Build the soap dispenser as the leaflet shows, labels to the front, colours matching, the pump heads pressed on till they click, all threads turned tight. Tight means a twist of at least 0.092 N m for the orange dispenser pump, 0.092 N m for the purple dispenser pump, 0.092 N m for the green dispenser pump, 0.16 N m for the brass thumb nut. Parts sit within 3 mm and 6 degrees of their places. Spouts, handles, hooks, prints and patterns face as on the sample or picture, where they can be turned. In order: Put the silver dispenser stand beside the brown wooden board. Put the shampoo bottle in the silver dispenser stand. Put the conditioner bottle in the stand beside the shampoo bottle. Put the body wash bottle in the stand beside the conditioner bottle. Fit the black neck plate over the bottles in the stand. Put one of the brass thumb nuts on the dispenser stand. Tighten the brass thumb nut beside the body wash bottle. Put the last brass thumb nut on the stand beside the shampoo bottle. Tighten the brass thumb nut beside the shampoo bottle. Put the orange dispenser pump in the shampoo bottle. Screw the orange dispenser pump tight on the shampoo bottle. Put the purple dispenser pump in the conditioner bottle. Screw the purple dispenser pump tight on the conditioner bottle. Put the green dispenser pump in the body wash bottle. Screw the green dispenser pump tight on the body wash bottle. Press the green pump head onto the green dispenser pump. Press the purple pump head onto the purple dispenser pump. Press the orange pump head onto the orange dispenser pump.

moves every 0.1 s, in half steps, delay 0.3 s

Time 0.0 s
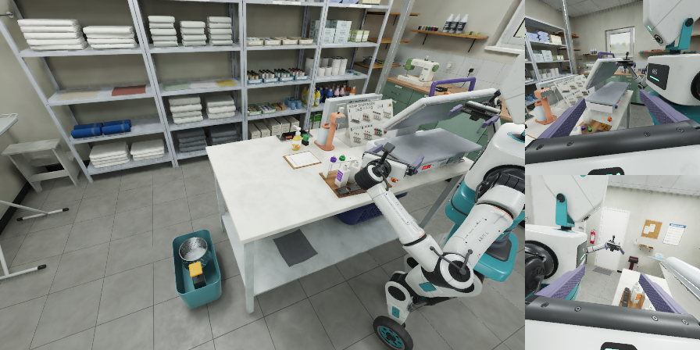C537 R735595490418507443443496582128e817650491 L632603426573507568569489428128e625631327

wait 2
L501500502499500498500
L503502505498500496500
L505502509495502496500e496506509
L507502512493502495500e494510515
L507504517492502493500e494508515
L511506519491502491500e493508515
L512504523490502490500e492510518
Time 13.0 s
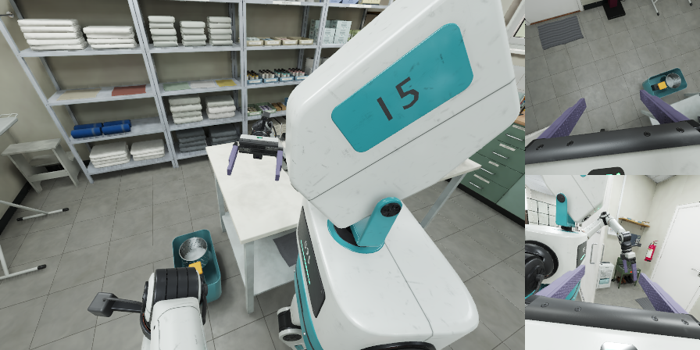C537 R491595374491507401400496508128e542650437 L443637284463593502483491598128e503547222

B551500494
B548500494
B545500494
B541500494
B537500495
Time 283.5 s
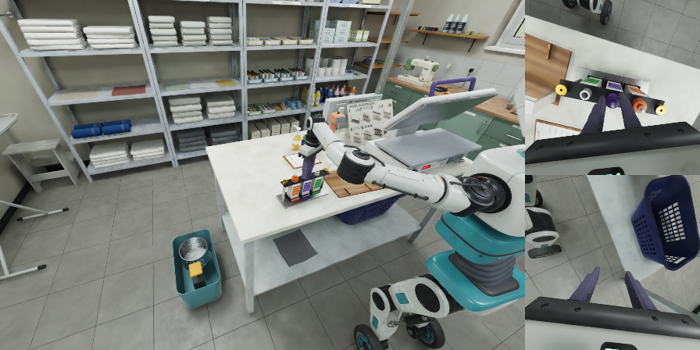C537 R777722454483593533517469594059e800658357 L557657456500600500431500427037e571591382

hold
hold
hold
L500488500
L500474500
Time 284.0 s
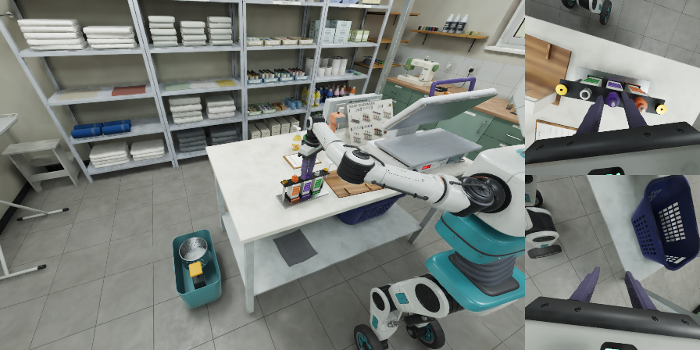C537 R777722454483593533517469594059e800658357 L557658456500600500431500428043e571591382

L504458503500498500500
L508446507500494500505
L520440516500486500500
L533442527500476500500e514468526
L554456544500466500500
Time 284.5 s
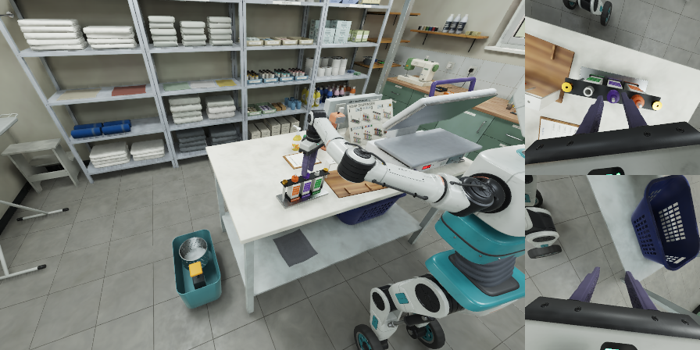C537 R777722454483593533517469594059e800658357 L557649456500600500432500426043e572588383

L570470557500460500500
L578486564500458500500
L583496568502458499500
L586500569502458499500
L585500572502456499500
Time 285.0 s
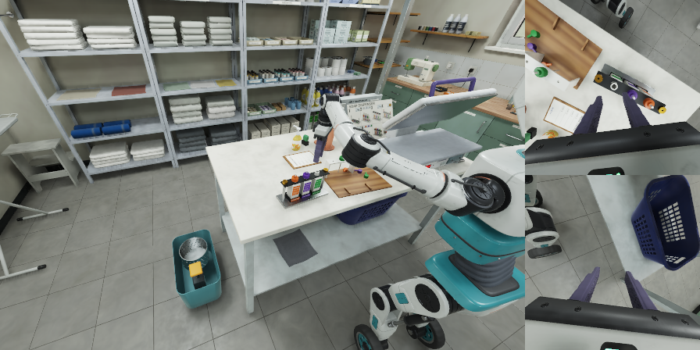C537 R777722454483593533517469594059e800658357 L575638471500600500463500407048e578581395

L585502572502456499500e551486568
L584502570502456499500
L583506568502456499500
L578514564502458499500
L566526553502464499500
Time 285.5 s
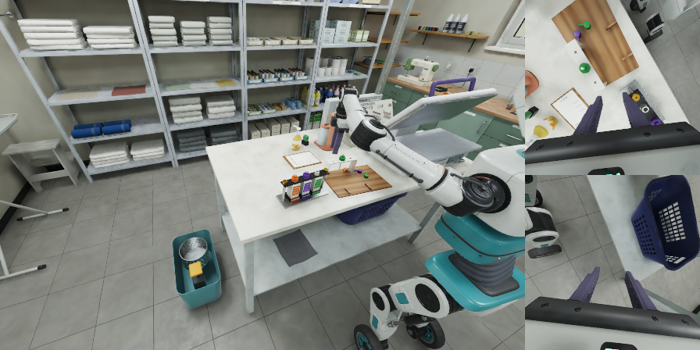C537 R777722454483593533517469594059e800658357 L599638491500600501505501400048e591578414

L547538540502470499500
L527538524502480499500
L513532511502490499500
L503518505502496499500
hold
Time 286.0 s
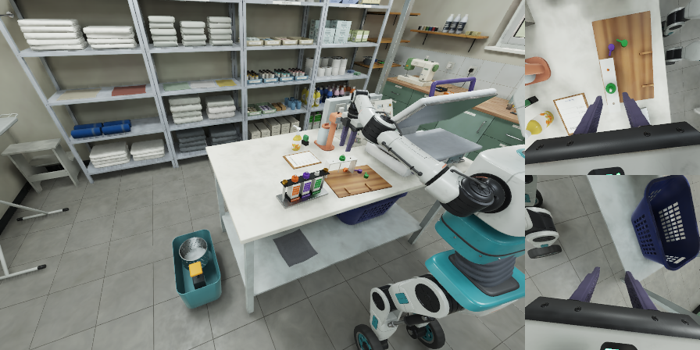C537 R777722454483593533517470594059e800658357 L613647502500600501533501405048e604582426

hold
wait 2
L500510500
L502520499501500502500
L500532500
L500538500
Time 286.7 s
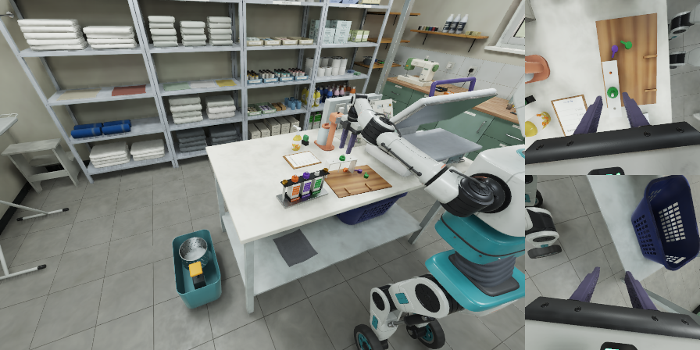C537 R777722454483593533517469594059e800658357 L613649502501600502533502406048e604583427

L500542500
L500538500
L500530500
L500520500
L500510500
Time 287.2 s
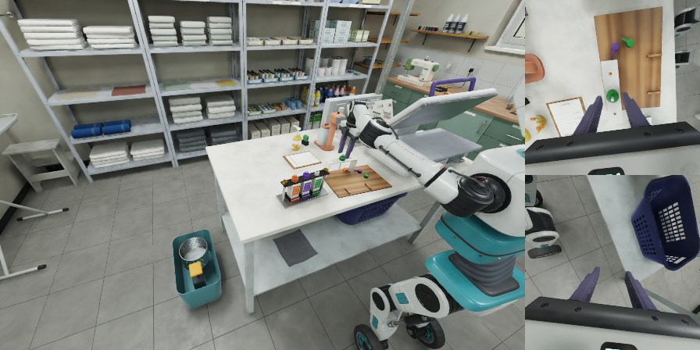C537 R777722454483593533517469594059e800658357 L613658502500600502533502406048e602588427

hold
hold
L500500500498500501460
L500500500498500501460
L503500501500500500460
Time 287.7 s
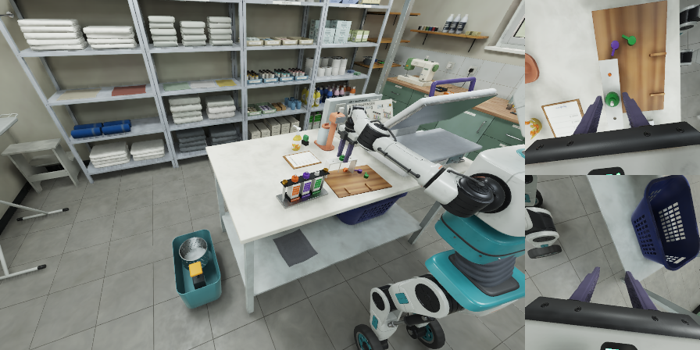C537 R777722454483593533517469594059e800658357 L613662502500600502533502406048e602589427

L500500500
L500500500500500500460
L500500500500500500490
L500500500500500500490
L500500500500500500490
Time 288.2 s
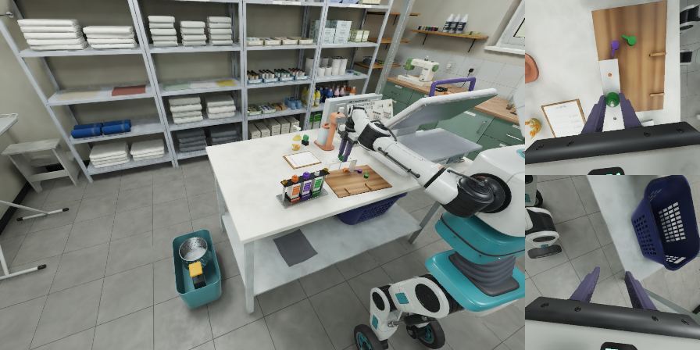C537 R777722454483593533517469594059e800658357 L613662503499600502533502406030e603589427

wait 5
L500488500
L500472500
L500456500
L499446498
L499438498
L499436498e511464496
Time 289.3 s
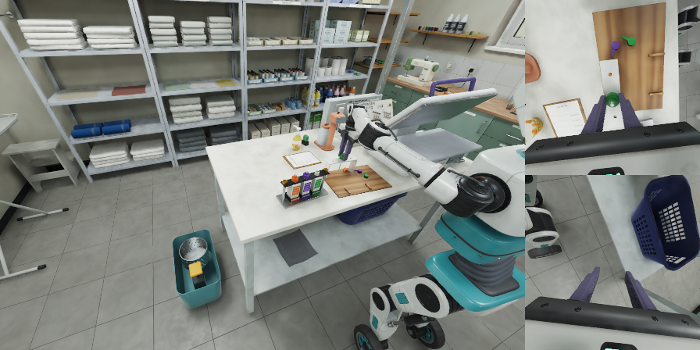C537 R777722454483593533517469594059e800658357 L614658502500600502533502406030e603587427

L501436497500498500500e512466498
L496436493500496500500
L481446483500490500500
L464456467500482500500
L443470447499472498500
